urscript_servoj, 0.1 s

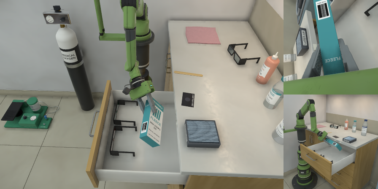R joints 3 54 120 -16 -62 71, 512 72 186, 75 39 -54, -8 -75 -65, 38. Camera 1058 67 898, -68 -4 -73, -5 100 -1
servoj([0.0579, 0.9437, 2.1015, -0.2865, -1.0747, 1.2433])
rq_move(162)

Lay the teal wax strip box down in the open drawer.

servoj([0.0577, 0.9636, 2.0969, -0.2724, -1.0870, 1.2135])
rq_move(189)
